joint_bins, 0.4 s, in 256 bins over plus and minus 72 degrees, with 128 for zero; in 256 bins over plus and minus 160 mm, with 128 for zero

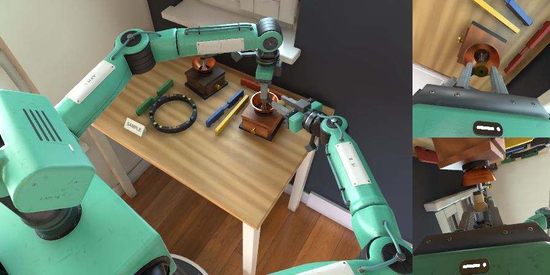R joints 79 35 -89 80 -20 33 -83, 722 -22 161, 20 96 -21, -98 21 2, 29. L joints 98 11 -96 58 99 -90 164, 736 46 165, 0 -1 -100, 89 45 -1, 36. Torso joints 558. Base. Camera 90 -375 908, 40 47 -79, 67 -74 -9

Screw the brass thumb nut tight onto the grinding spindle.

128 128 128 128 128 128 128 68 128 128 129 128 127 127 116 10 128 128 128 128
